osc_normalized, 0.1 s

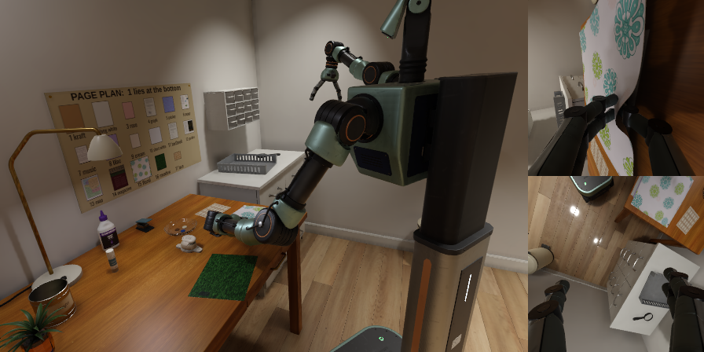R 691 -273 518, 10 13 -99, 46 88 16, 126, tips 0 -75 146, 12 74 147, -12 74 147. L 545 310 35, 45 -70 -56, -31 47 -83, 0, tips 0 7 146, 12 -5 148, -12 -5 148. Base. Camera -435 744 640, 83 -46 -33, -50 -86 -6

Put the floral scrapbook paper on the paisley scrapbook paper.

[0.000, 0.000, 0.000, 0.000, 0.000, 0.000, -1.00, 0.000, 0.000, 0.000, 0.000, 0.000, 0.000, 0.000, 0.000, 0.000, 0.004, -0.011, 0.018, 0.011, 0.006, 0.000, 1.00, 0.000, 0.000, 0.000, 0.000, 0.000, 0.000, 0.000, 0.000, 0.000, 0.000, 0.000, 0.000]
